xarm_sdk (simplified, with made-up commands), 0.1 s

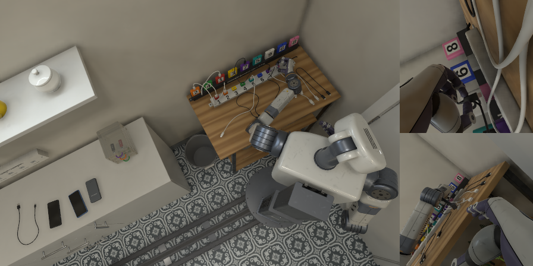R 346 -30 841, -3 100 2, 100 3 1, 96, tips 15 -12 123, 21 106 124, 4 106 125, -13 107 122, -28 104 102. L 659 334 889, 28 93 -25, -96 27 -6, 1, tips 18 -35 106, 19 -58 108, 6 -44 65, -10 -43 57, -21 -41 52. Base. Camera -270 212 2256, 23 25 -94, 42 -90 -13
right.set_servo_cartesian([346.2, -30.2, 841.4, 33.6, -88.5, -121.6])
right.set_gripper_position(850)
right.move_thumb(15.0, -12.0, 123.1)
right.move_index(21.1, 105.7, 124.2)
right.move_middle(4.0, 106.3, 125.3)
right.move_ring(-12.5, 106.7, 121.6)
right.move_little(-28.1, 104.4, 102.2)
left.set_servo_cartesian([658.8, 334.4, 888.8, -167.3, 75.2, -93.4])
left.set_gripper_position(12)
left.move_thumb(18.0, -34.8, 106.4)
left.move_index(18.7, -58.0, 107.9)
left.move_middle(6.4, -44.3, 64.7)
left.move_ring(-9.9, -42.7, 57.2)
left.move_little(-21.3, -41.4, 51.9)
base.move(0.0, 0.0, 0.0)

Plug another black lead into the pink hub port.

right.set_servo_cartesian([346.1, -30.2, 841.4, 33.8, -88.5, -121.8])
left.set_servo_cartesian([658.8, 334.5, 888.7, -167.4, 75.2, -93.4])
left.set_gripper_position(0)
left.move_thumb(18.2, -38.4, 104.9)
left.move_index(19.3, -54.7, 106.0)
left.move_middle(6.5, -44.3, 64.8)
left.move_ring(-10.4, -42.5, 56.9)
left.move_little(-21.0, -41.4, 52.0)
